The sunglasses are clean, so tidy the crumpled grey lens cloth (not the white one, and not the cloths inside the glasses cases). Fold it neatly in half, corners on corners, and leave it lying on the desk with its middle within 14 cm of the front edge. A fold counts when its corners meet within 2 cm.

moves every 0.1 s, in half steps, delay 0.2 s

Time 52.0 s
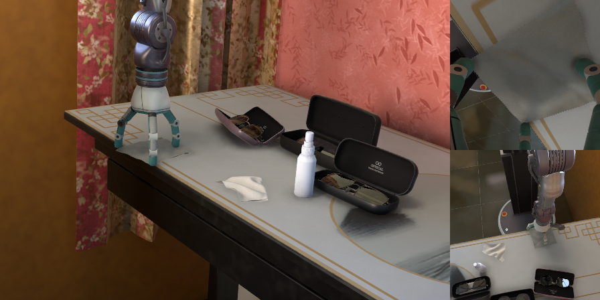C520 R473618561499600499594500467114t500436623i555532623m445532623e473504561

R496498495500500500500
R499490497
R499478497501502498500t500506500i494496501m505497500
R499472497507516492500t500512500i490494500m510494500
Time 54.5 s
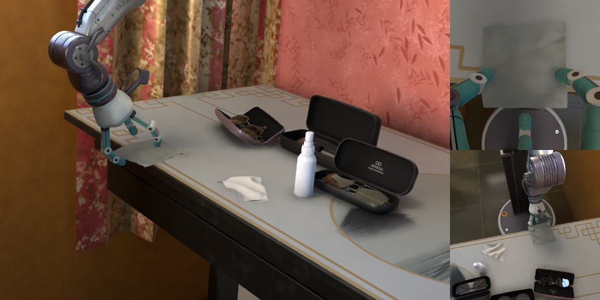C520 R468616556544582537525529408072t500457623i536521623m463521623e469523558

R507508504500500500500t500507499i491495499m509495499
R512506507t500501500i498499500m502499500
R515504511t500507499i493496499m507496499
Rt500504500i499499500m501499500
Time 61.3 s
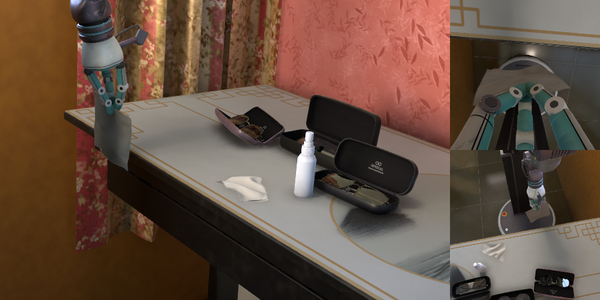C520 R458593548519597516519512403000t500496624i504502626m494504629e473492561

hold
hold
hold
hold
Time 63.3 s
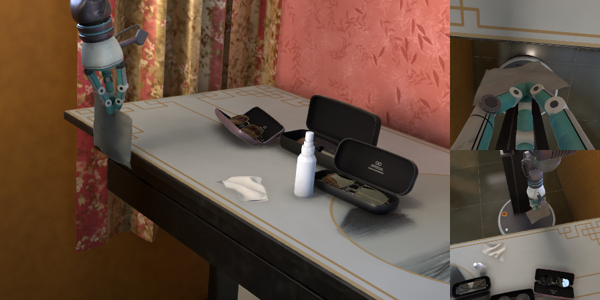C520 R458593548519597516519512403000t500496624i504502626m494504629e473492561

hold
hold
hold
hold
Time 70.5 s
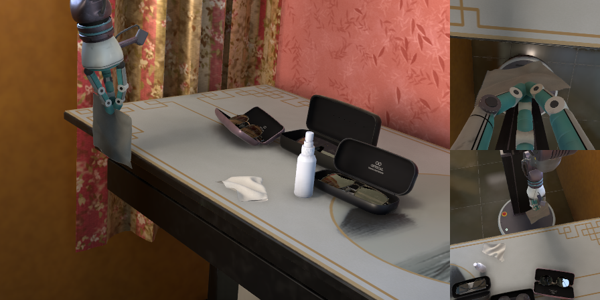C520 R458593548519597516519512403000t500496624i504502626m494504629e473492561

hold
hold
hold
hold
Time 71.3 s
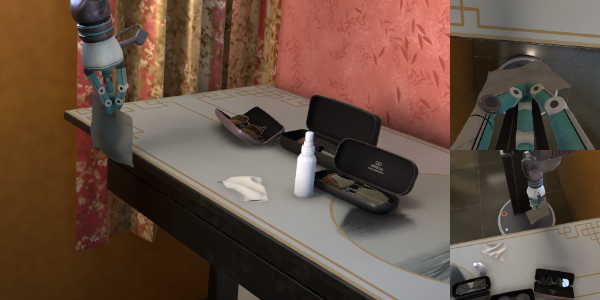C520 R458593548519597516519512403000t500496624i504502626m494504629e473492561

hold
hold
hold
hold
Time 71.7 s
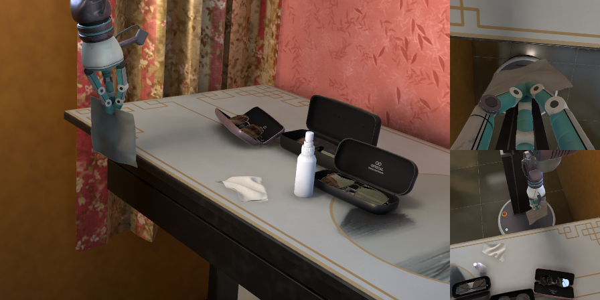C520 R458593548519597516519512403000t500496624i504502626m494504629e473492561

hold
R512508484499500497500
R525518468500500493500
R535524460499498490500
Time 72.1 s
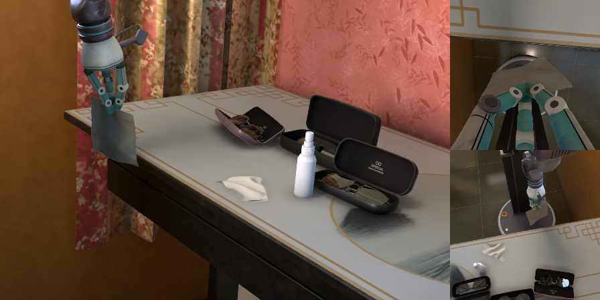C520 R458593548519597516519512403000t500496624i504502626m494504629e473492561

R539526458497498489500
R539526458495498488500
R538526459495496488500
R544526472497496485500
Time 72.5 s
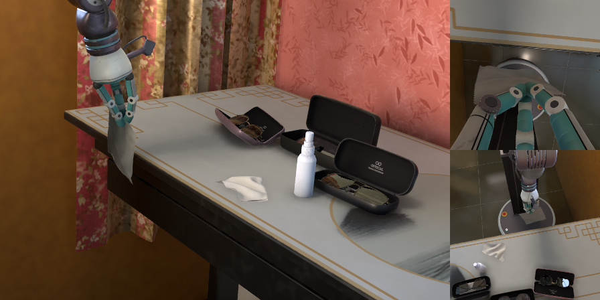C520 R464598542525596515520510403000t500496624i504502626m494504629e480498551

R549524492501498482500
R548518517505498484500
R547510539511500485500
R545504550512500488500
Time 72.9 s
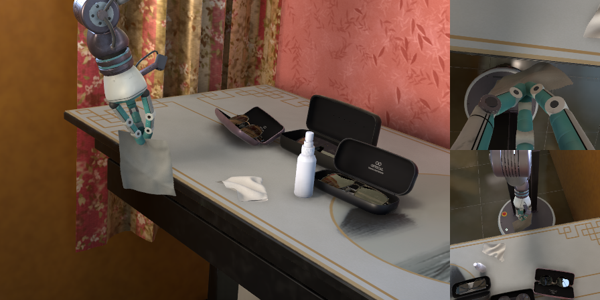C520 R474603537534593514524506403000t500496624i504502626m494504629e485504542

R542502550511500490500
R542502550511500493500
R543500553509500496500
R543500553508500498500
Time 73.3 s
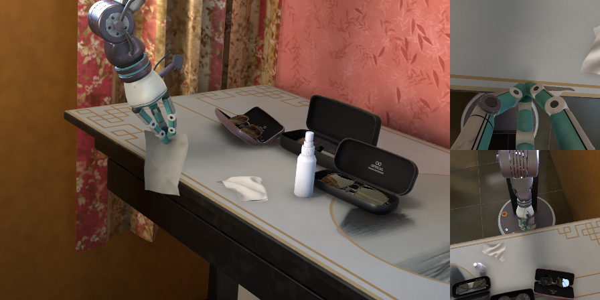C520 R483605547542588521525511404000t500496624i504502626m494504629e483503546

R541500552508500498500
R539498548508502498500
R532498540506502497500
R511502513506500494500
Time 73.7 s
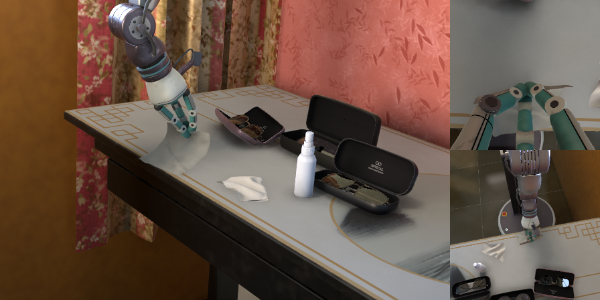C520 R493605558544586526524516404000t500496624i504502626m494504629e480501551

R490506489505500491500
R481512477503500490500
R480518475503500490500
R482522476503500490500
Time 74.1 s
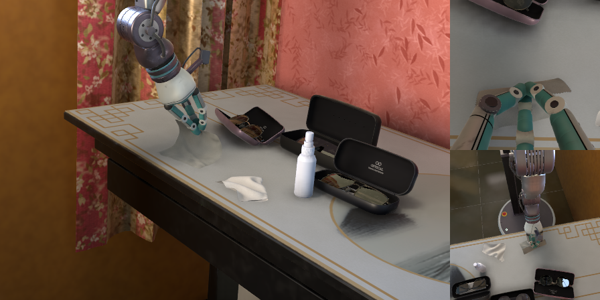C520 R496606562547583529525519405000t500496624i504502626m494504629e479502552

R486522480503500490500
R491514488
hold
hold
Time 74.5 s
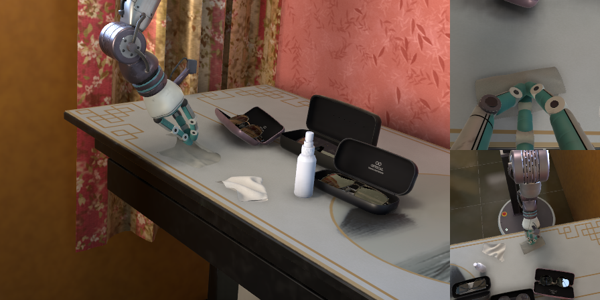C520 R492610558552579531526520406000t500496624i504502626m494504629e479511550

hold
hold
hold
hold
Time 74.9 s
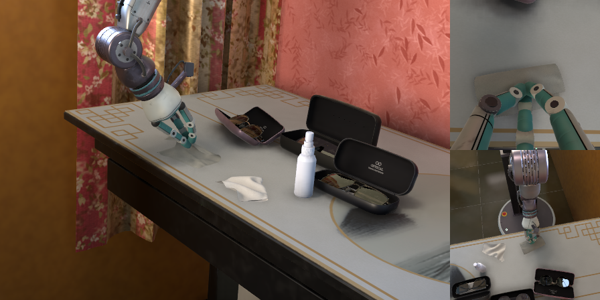C520 R492611557553579531526520406000t500496624i504502626m494504629e479512550

hold
hold
hold
hold
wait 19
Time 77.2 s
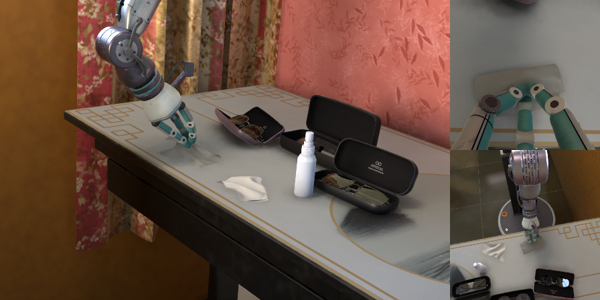C520 R492611557553579531526520406000t500496624i504502626m494504629e479512550

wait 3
R495504493502502501500
R490508485502504501500
R488510481502506501500
R488512481502506501500
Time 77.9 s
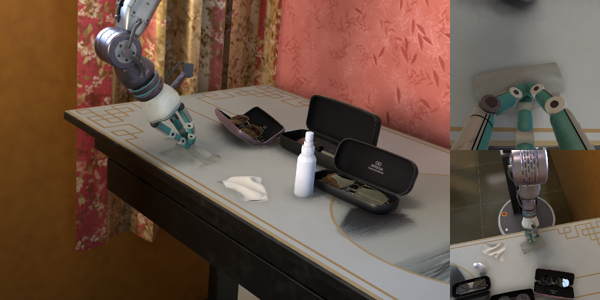C520 R491611557553579531525520405000t500496624i504502626m494504629e479513550

R487512483503506499500
R488510484
R493506489500502500500
hold
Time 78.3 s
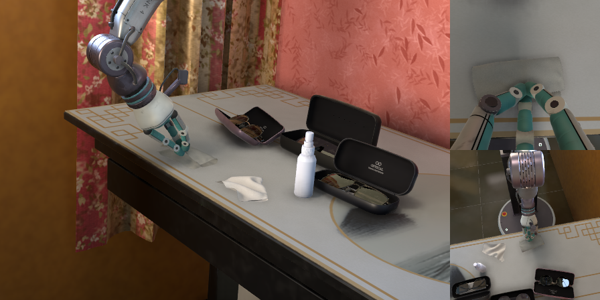C520 R488614553554579530521522405000t500496624i504502626m494504629e479516548

hold
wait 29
R499500497502502501500
R496500495505506503500
R490502494509510505500
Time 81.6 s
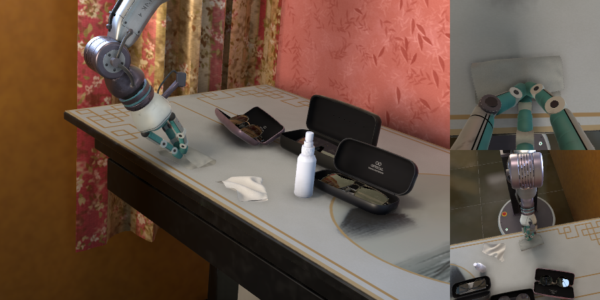C520 R488614552554579530521522405000t500496624i504502626m494504629e479518547

R488504493509512505500
R491504495508510502500i478487483
R498500499506506501500t500511493i484491488m522488487
R503496502t500504497i494496494m510494492
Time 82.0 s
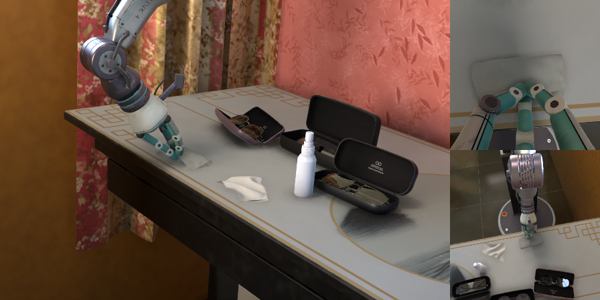C520 R486615551554579530513527405000t500496624i504502626m494504629e478519547

R504494500t500490499i507504497m493504496
Rt500496499i502501497m500500493
R500496496500500500500t500485500i512507498m490506492
R497496494t500495501i505503500m495503497
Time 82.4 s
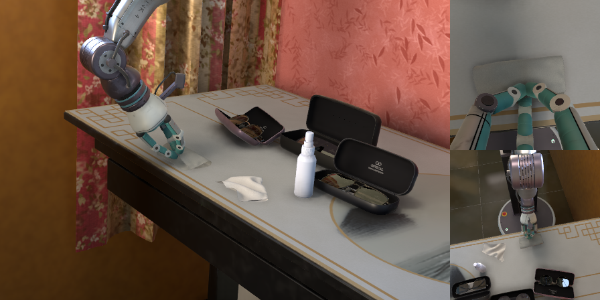C520 R486614552554579530511529405002t500493622i506503623m493504626e478519547

R493494492t500490500i510506500m490506500
R492494490t500494500i506504501m493504502
R490494489500500500500t500492500i508504501m493504502
R489490487m495503501
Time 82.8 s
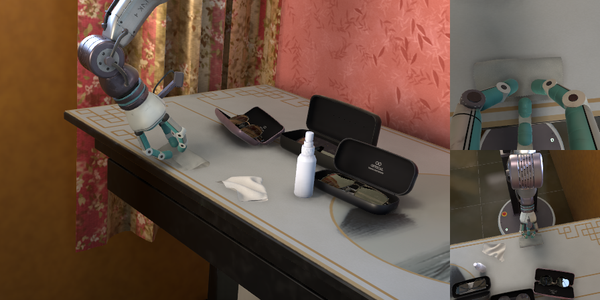C520 R485614551554579530511528405020t500483623i514508623m486508622e478518547

R492478490t500485500i514508500m486508500
R498464496500498500500t500475500i523513500m477513500
R502450501495496501500t500474500i523513500m477513500
R509438505491492504500
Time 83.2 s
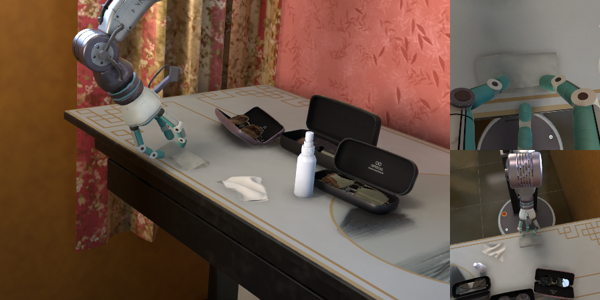C520 R484610549554579529511528405044t500470623i525514624m475514623e479517547

R511428509486488508500
R512424512485484510500
R510432511486484508500
R509446508489488507500
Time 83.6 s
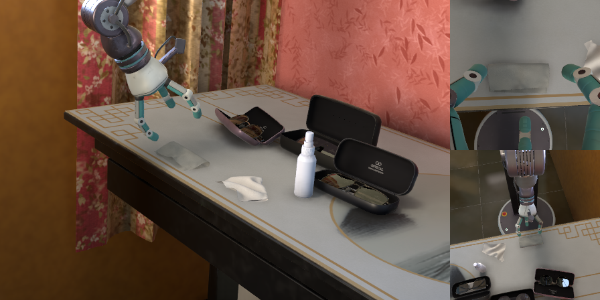C520 R485597551549583527517521404088t500449623i544525624m456525623e481502549

R505470503
R503488499
hold
hold
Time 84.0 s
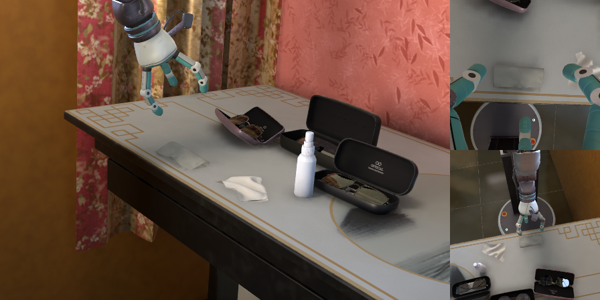C520 R486587552544586525523516404089t500448623i544526624m456525623e481485549

hold
hold
hold
hold
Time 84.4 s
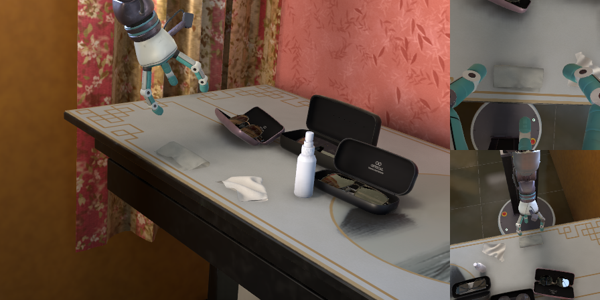C520 R487587552544586525523516404089t500448623i544526624m456525623e481485549

hold
hold
hold
hold
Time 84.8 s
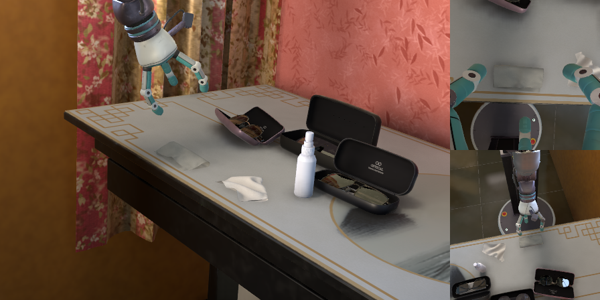C520 R487587552544586525523516404089t500448623i544526624m456525623e481485549

done
